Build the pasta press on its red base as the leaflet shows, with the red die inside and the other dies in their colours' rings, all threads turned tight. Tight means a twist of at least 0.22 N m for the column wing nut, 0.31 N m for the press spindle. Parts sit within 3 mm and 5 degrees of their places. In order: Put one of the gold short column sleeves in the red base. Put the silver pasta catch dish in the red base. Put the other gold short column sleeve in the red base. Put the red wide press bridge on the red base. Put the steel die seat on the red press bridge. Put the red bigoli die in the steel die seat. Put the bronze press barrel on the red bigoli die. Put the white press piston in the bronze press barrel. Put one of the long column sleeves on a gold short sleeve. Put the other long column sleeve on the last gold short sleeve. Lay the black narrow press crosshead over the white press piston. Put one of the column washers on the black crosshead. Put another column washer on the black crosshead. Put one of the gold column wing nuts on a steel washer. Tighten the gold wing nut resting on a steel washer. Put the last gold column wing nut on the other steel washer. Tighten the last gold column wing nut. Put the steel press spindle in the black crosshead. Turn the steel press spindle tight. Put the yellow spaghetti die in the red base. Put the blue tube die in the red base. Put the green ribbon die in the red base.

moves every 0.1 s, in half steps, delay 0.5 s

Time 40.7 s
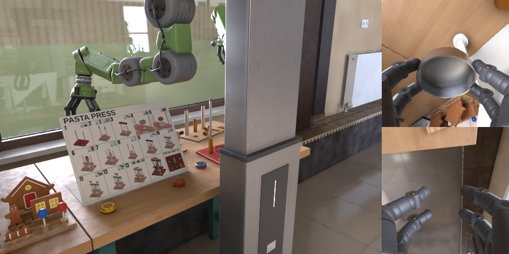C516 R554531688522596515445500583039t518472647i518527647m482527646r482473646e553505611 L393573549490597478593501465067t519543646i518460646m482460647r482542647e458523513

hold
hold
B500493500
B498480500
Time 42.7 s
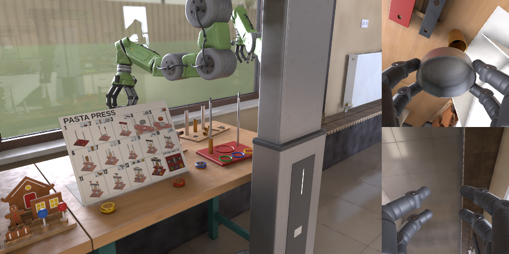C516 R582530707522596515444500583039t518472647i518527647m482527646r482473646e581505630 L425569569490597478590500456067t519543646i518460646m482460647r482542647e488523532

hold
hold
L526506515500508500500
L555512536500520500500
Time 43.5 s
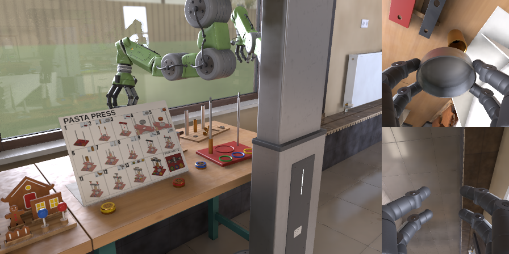C516 R583531707522596515444500583039t518472647i518527647m482527646r482473646e581505630 L426569570489597478590500456067t519543646i518460646m482460647r482542647e490523532

L627536554500568498500
L628536546500568498500
L631538543501568496500
L631536539501568496500
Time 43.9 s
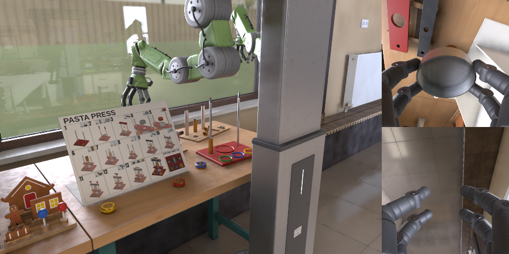C516 R583531708522596515444500583039t518472647i518527647m482527646r482473646e581505630 L444573582483597483572500430067t519543646i518460646m482460647r482542647e500528530

L632538535500568498500
L633538531500570498500
L634542521500570498500
L632544508502568498500
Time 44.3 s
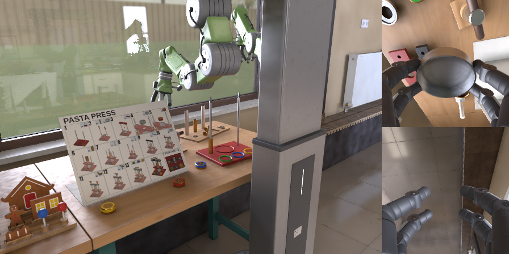C516 R583531707522596515444500583039t518472647i518527647m482527646r482473646e581505630 L470581593477597493531500405067t519543646i518460646m482460647r482542647e509533525

L628548487502566498500
L616548465500564498500
L598550436500564498500
L580552414500564498500
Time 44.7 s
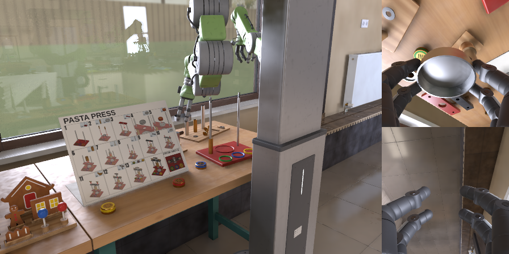C516 R583531708522596515444500583039t518472647i518527647m482527646r482473646e581505630 L497588601477597503483499401067t519543646i518460646m482460647r482542647e515538522

L563552407502558498500
L549548417502550498500
L535544437500536500500
L523538459500520500500
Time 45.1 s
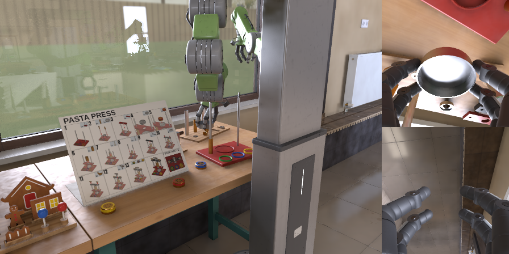C516 R583531708522596515444500583039t518472647i518527647m482527646r482473646e581505630 L522598598481597513440499420067t519543646i518460646m482460647r482542647e516542512

L512522480
L504508490498502498500
hold
hold
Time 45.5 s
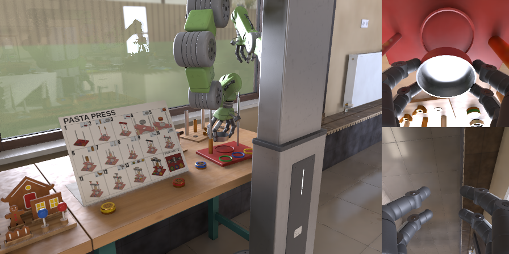C516 R583531707522596515444500583039t518472647i518527647m482527646r482473646e581505630 L534608581487597521414500448067t519543646i518460646m482460647r482542647e509544497

L500506498
L502514498
L502518498
L503516496
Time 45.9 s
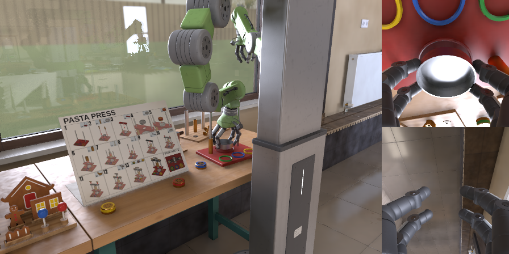C516 R583531708522596515444500583039t518472647i518527647m482527646r482473646e581505630 L537613577489597521412500453067t519543646i518460646m482460647r482542647e508544496

L501510496
L499506496
hold
hold
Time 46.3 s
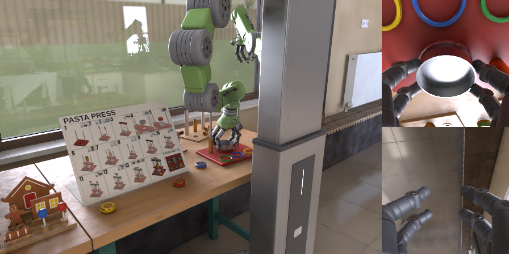C516 R583531707522596515444500583039t518472647i518527647m482527646r482473646e581505630 L537615577489597521412500453067t519543646i518460646m482460647r482542647e508545496

Lt500494500i501513499m501513499r501486499
Lt500501500i500501500m500501500r500500501
Li500499500m500499500r500501500
Lt500501500i500498500m500499500r500501500
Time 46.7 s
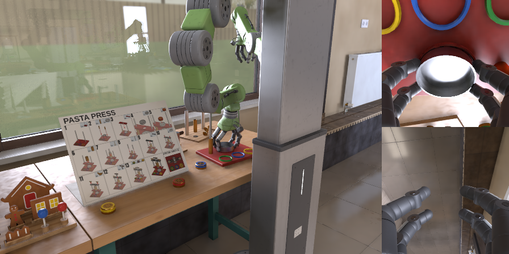C516 R583531707522596515444500583039t518472647i518527647m482527646r482473646e581505630 L537616577489597521412500453067t519543646i518460646m482460647r482542647e508545496

Lt500502500i500498500m500498500r500501499
Lt500503500i500498500m500498500r500502500
Lt500509500i500490500m500491500r500508500
Lt500509500i500489500r500507500
Li500489500m500494500r500505500
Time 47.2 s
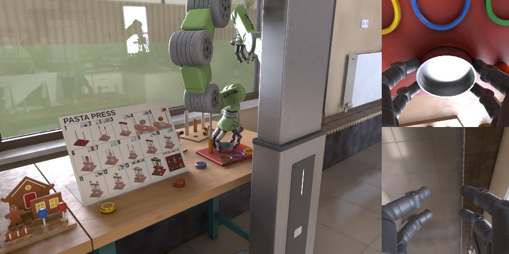C516 R583531707522596515444500583039t518472647i518527647m482527646r482473646e581505630 L537616577489597521412500453070t519544646i518458646m482458647r482544647e508545496

Lt500501500i500494500
L500492498t500498500
L500478498i500501501
L500466498i500503500
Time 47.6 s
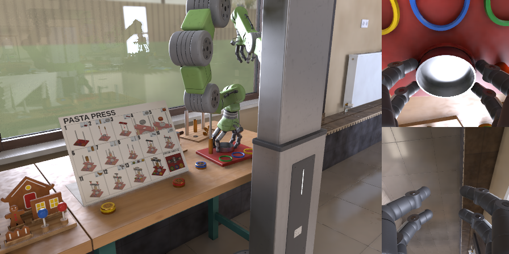C516 R583531707522596515444500583039t518472647i518527647m482527646r482473646e581505630 L537616577489597521412500453085t519552646i518451646m482451647r482550647e508545496

L498468498i500504500
L498476498
hold
hold
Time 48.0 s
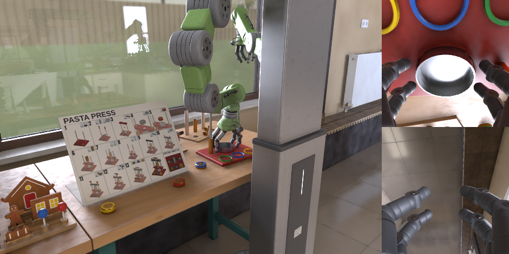C516 R583531707522596515444500583039t518472647i518527647m482527646r482473646e581505630 L537615577489597521412500453091t519552646i518445646m482449647r482551647e508545496

hold
hold
hold
hold
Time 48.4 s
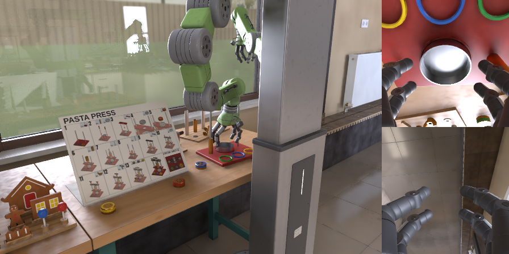C516 R583531707522596515444500583039t518472647i518527647m482527646r482473646e581505630 L537610577489597521412500453087t519552646i518449646m482449647r482551647e508543496

hold
L498492498t500495500i500506500m500505499r500495499
L498484498t500489500i500512500m500510499r500490499
L500478498t500489500i500512500m500512500r500488500
L501478496t500492500i500512500m500513500r500487500
L501478496t500495500i500512500m500512500r500488500
L500478498t500494500i500512500m500512500r500488500
L498480498t500489500i500505500m500505500r500495500
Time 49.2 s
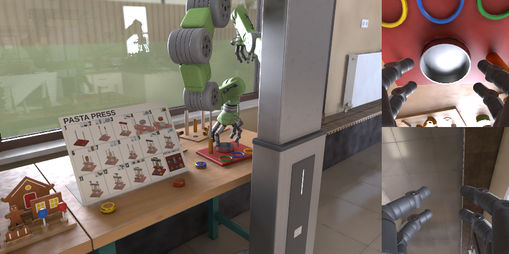C516 R583531707522596515444500583039t518472647i518527647m482527646r482473646e581505630 L537608577489597521412500453078t519547646i518454646m482453646r482547646e508543496

L498478500t500489500i500505500m500505500r500495500
L492474509t500499500i500504500m500504500r500496500
L486472522t500495499i500514497m500514497r500486497
L467472551t500499500i500502500m500501500r500499500
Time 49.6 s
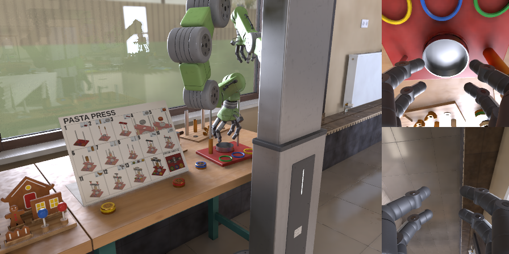C516 R583531707522596515444500583039t518472647i518527647m482527646r482473646e581505630 L537604577489597521412500453054t519538646i518468647m482468646r482533646e508542495

L452476577502496502500t500491499i500509498m500508498r500492498
L440476599504482503500t500499501i500494502m500494502r500505502
L437474609505464505500i500495501m500496501r500504501
L436464613507452505500
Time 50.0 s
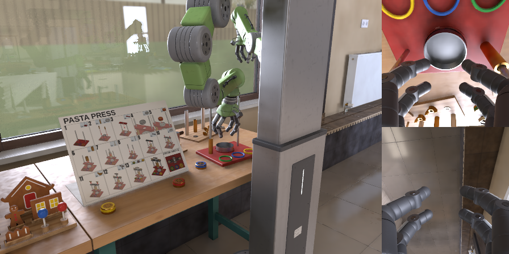C516 R583531707522596515444500583039t518472647i518527647m482527646r482473646e581505630 L535599579489597521412500453040t519530646i518475646m482475646r482526646e509541497

L438454611509450508500
L447456611507452507500i500499500
L456466612507452507500
L467488620507450507500
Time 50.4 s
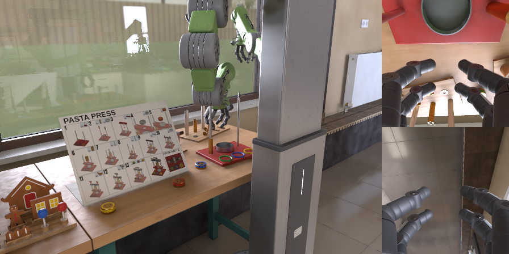C516 R583531707522596515444500583039t518472647i518527647m482527646r482473646e581505630 L524594598486597521418500443034t519526647i518476646m482475646r482524646e515542511

L479512622507452509500
L488532616505454509500
L495542601505460507500
L498540571505472505500
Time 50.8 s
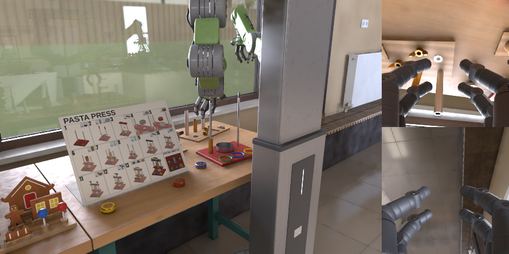C516 R583531707522596515444500583039t518472647i518527647m482527646r482473646e581505630 L513587622475595517442499419038t519527647i518473647m482473646r482527646e518537535

L501534541506482503500
L502520514504492501500
hold
hold
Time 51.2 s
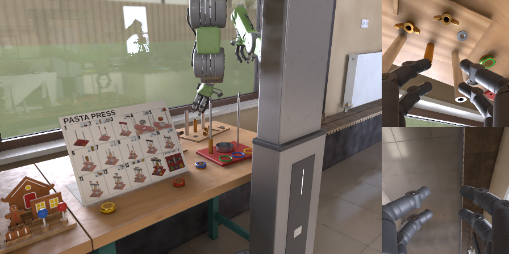C516 R583531708522596515444500583039t518472647i518527647m482527646r482473646e581505630 L509592645465593509471498404038t519527647i518473647m482473646r482527646e522527563

Le502518502
Le500514502
hold
hold
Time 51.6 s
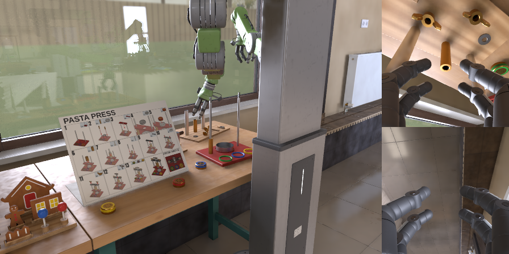C516 R583531708522596515444500583039t518472647i518527647m482527646r482473646e581505630 L509597651463593507479499402038t519527647i518473647m482473646r482527646e523523571

hold
hold
L499498494
L499496494
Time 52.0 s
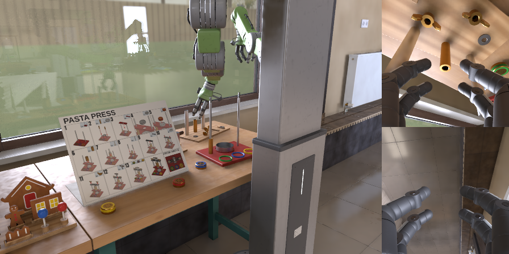C516 R583531708522596515444500583039t518472647i518527647m482527646r482473646e581505630 L509597651463593508479500402038t519527647i518473647m482473646r482527646e523526570

hold
hold
hold
L501518496
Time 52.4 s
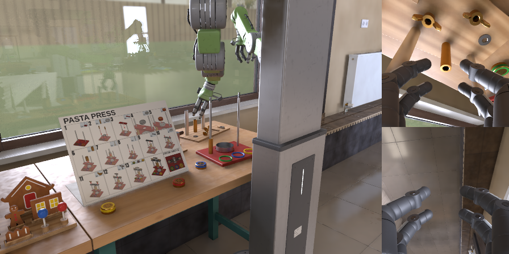C516 R583531707522596515444500583039t518472647i518527647m482527646r482473646e581505630 L509597651463593508479500402038t519527647i518473647m482473646r482527646e523526570

L503536496
L503548494
L503548496
L501542496
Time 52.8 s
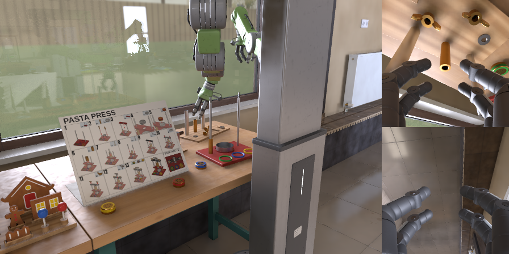C516 R583531708522596515444500583039t518472647i518527647m482527646r482473646e581505630 L509597651463593508479500402038t519527647i518473647m482473646r482527646e523526570

L500530498
L501516496
hold
hold
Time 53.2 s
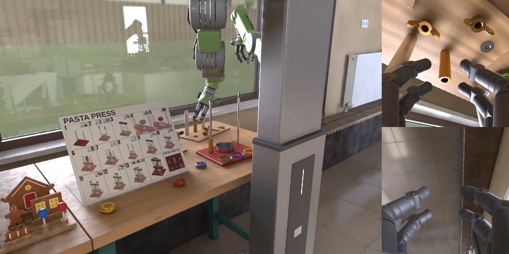C516 R583531708522596515444500583039t518472647i518527647m482527646r482473646e581505630 L510606651463593507479499402038t519527647i518473647m482473646r482527646e523527572

hold
hold
hold
L500498498
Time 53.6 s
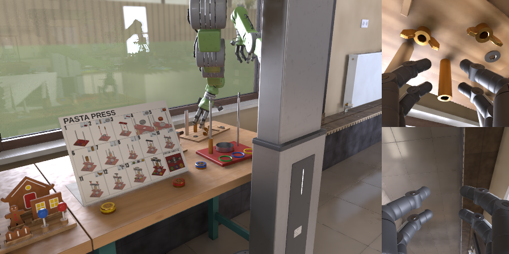C516 R583531708522596515444500583039t518472647i518527647m482527646r482473646e581505630 L510610651463593508479500402038t519527647i518473647m482473646r482527646e523527573

hold
L498498498
hold
hold
Lm500507500r500493500
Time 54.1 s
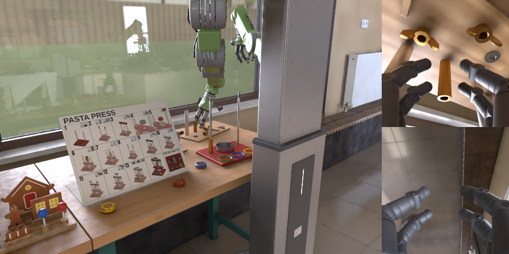C516 R583531708522596515444500583039t518472647i518527647m482527646r482473646e581505630 L510610651463593508479500402038t519527647i518473647m482473646r482527646e523527573

Lm500514498r500486498
Lm500517495r500482495
Lm500517494r500483494
Lm500517493r500483493
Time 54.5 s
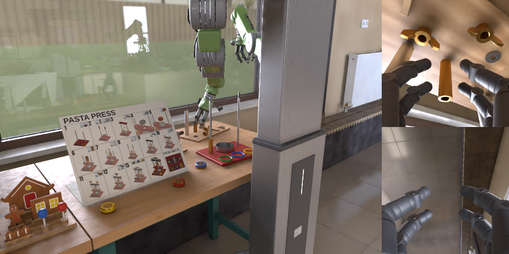C516 R583531708522596515444500583039t518472647i518527647m482527646r482473646e581505630 L510610651463593508479500402038t519527647i518473647m482473646r482527646e523527573

Lm500517493r500483493
L501496496
hold
hold
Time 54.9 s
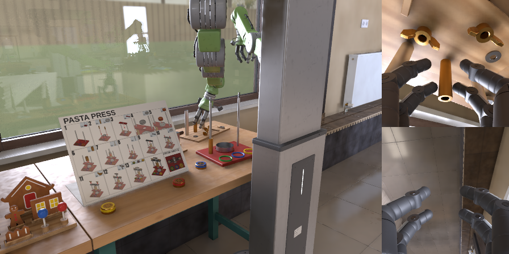C516 R583531708522596515444500583039t518472647i518527647m482527646r482473646e581505630 L510610651463593508479500402038t519527647i518473647m482484645r482516645e523527573

hold
L501478496
L501458496
L499448494500502500500
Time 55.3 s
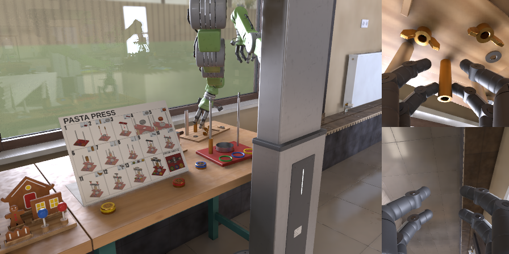C516 R583531708522596515444500583039t518472647i518527647m482527646r482473646e581505630 L510610651463593508479500402038t519527647i518473647m482485644r482515644e523527573

L502444490500508500500
L508432475500524500500
L518418456500540500500e497532424
L528410434500552502500e496542406
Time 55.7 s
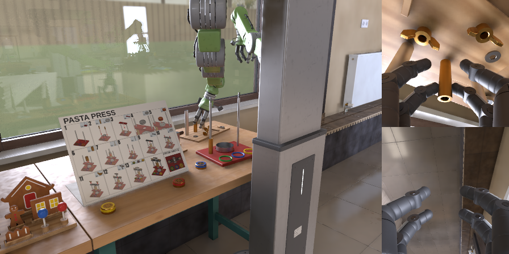C516 R583531708522596515444500583039t518472647i518527647m482527646r482473646e581505630 L510608651463593508479500402038t519527647i518473647m482485644r482515644e523527572

L534404423500558502500
L537406415500562502500
L539408415500562502500
L541410416498562502500
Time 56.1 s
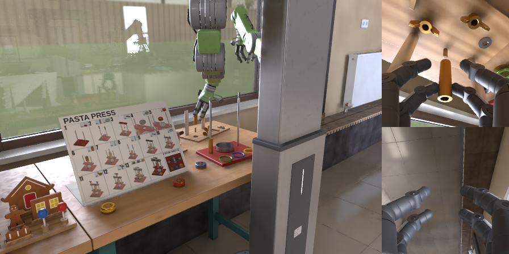C516 R583531708522596515444500583039t518472647i518527647m482527646r482473646e581505630 L511595648465593512467500405038t519527647i518473647m482485644r482515644e522531561

L543412414498562502500
L547418413498562502500
L554424410498562500500
L559428407496562499500
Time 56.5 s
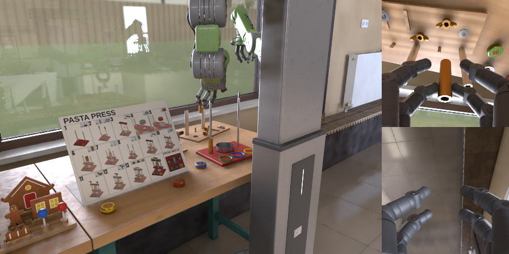C516 R583531707522596515444500583039t518472647i518527647m482527646r482473646e581505630 L518576633472592527432501427038t519527647i518473647m482485644r482515644e521536540

L563434405496562499500
L567442406498564502500
L568450408498562500500e491490460
L563460419496554499500e493494472
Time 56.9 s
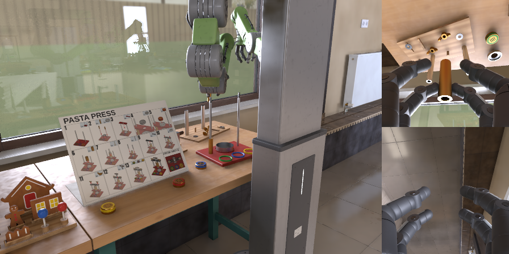C516 R583531708522596515444500583039t518472647i518527647m482527646r482473646e581505630 L528558616485592537407500463038t519527647i518473647m482485644r482515644e519535525

L552472434496544499500
L539488450498532500500
L526502464498522500500
L514506478498512500500
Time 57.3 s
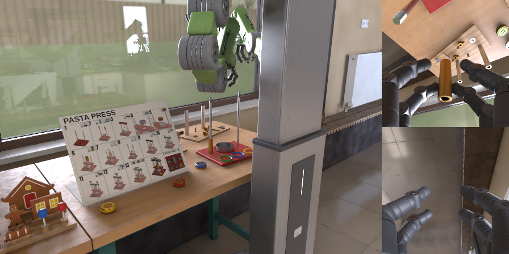C516 R583531707522596515444500583039t518472647i518527647m482527646r482473646e581505630 L541545598502592539400499506038t519527647i518473647m482485644r482515644e517532513

hold
hold
hold
hold
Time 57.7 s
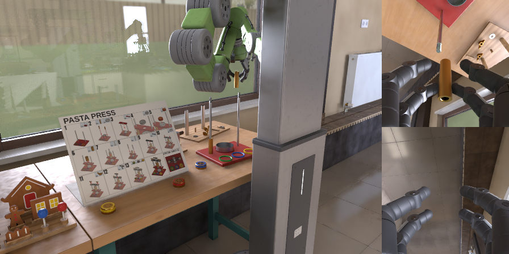C516 R583531708522596515444500583039t518472647i518527647m482527646r482473646e581505630 L551541585512592536406499534038t519527647i518473647m482485644r482515644e515531509

L498504498
L498512498
L496516497498500498500
L497516495
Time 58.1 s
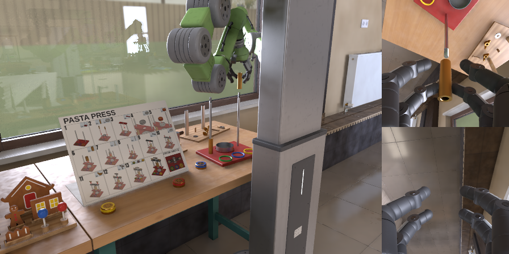C516 R583531707522596515444500583039t518472647i518527647m482527646r482473646e581505630 L552541584514593535407500537038t519527647i518473647m482485644r482515644e515531509

L499516496
L501516496
L500510498
hold
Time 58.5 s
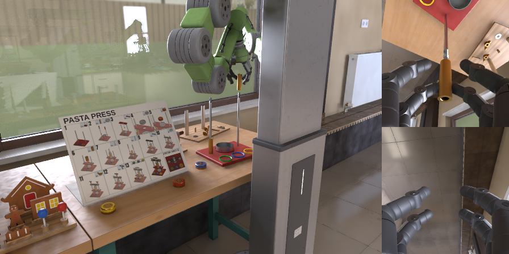C516 R583531707522596515444500583039t518472647i518527647m482527646r482473646e581505630 L552543584514593534407500537038t519527647i518473647m482485644r482515644e515533508

hold
hold
L501526496
L501554496
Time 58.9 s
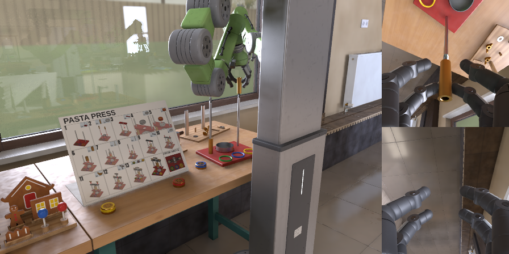C516 R583531707522596515444500583039t518472647i518527647m482527646r482473646e581505630 L552547584515593534407501537038t519527647i518473647m482485644r482515644e514534508

L499576496
L499580496
L499584496
L501586496
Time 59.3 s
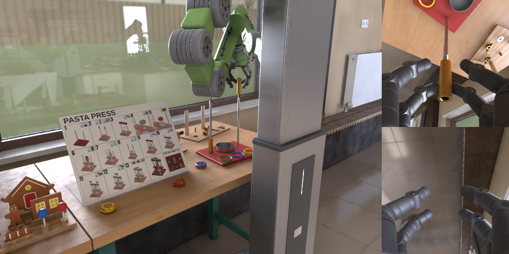C516 R583531707522596515444500583039t518472647i518527647m482527646r482473646e581505630 L552548584515593534407501537038t519527647i518473647m482485644r482515644e514536507

L501586496
L501586496
L498584498
L498584498
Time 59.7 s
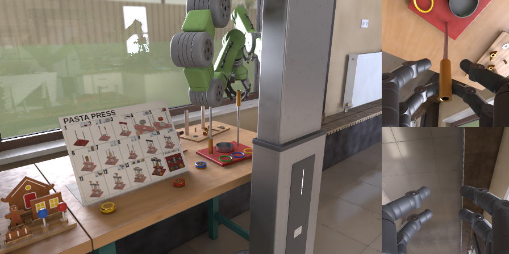C516 R583531707522596515444500583039t518472647i518527647m482527646r482473646e581505630 L552565584515593534407501537038t519527647i518473647m482485644r482515644e512544503

L499586496
L501586496
L501580496
L501570496
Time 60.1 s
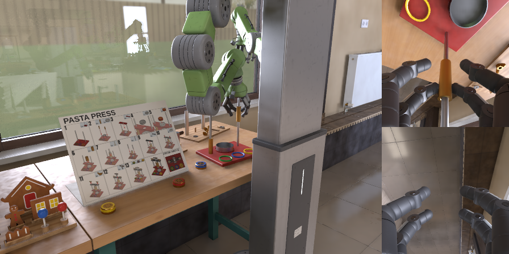C516 R583531707522596515444500583039t518472647i518527647m482527646r482473646e581505630 L552583584515593534407501537038t519527647i518473647m482485644r482515644e509549498

L501552496
L499534496
L498514498
hold
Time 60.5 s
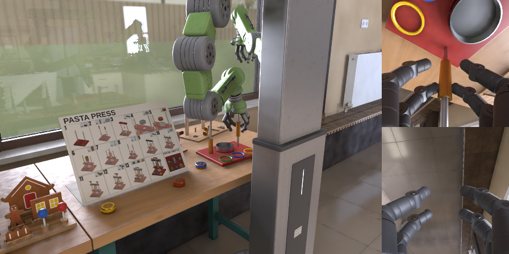C516 R583531707522596515444500583039t518472647i518527647m482527646r482473646e581505630 L552601584514593534407501537038t519527647i518473647m482485644r482515644e508552495

hold
Lm500513495r500488495
Lm500504499r500496499
Lm500499500r500501500
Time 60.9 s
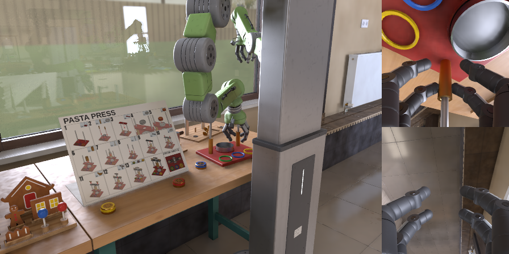C516 R583531707522596515444500583039t518472647i518527647m482527646r482473646e581505630 L552609584515593534407501537038t519527647i518473647m482485644r482515644e507553494

Lt500502500i500498500m500499500r500501500
Lt500503500i500497500m500498500r500502500
Lt500504500i500496500m500498500r500502500
L500500498t500506500i500494500m500492500r500508500
Lt500510500i500490500m500483501r500517501
Lt500513500i500486500m500478502r500522502
Lt500509500i500490500
Lt500504500i500496500m500489501r500511501
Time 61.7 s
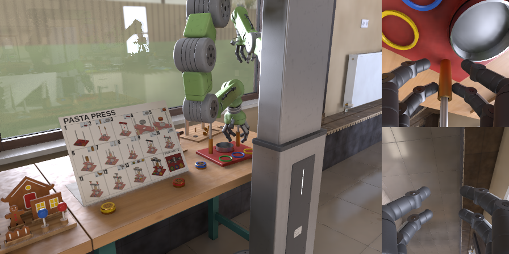C516 R583531707522596515444500583039t518472647i518527647m482527646r482473646e581505630 L552609584515593534407501537043t519529647i518471647m482482645r482518645e507553494

hold
L499498494
L492488476
L485476459
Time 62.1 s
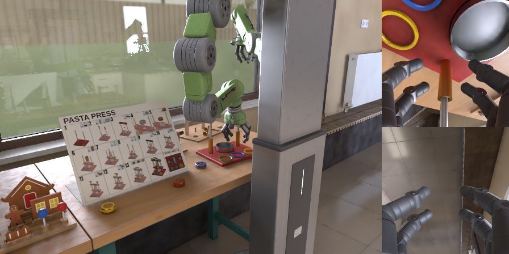C516 R583531707522596515444500583039t518472647i518527647m482527646r482473646e581505630 L552609584515593534407501537067t519542647i518458647m482463647r482537647e507553494

L481468448e475488457
L480460450e477488459
L481438468500502500500
L483412493500504502500
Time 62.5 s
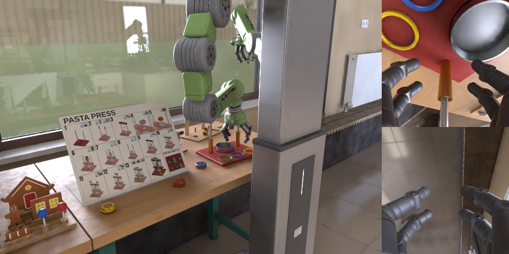C516 R583531708522596515444500583039t518472647i518527647m482527646r482473646e581505630 L551608583515593534407501537068t519542647i518458647m482459647r482542647e506552493

L484392513498506502500
L484384524493510503500
L473392528493512503500
L456406531493510505500
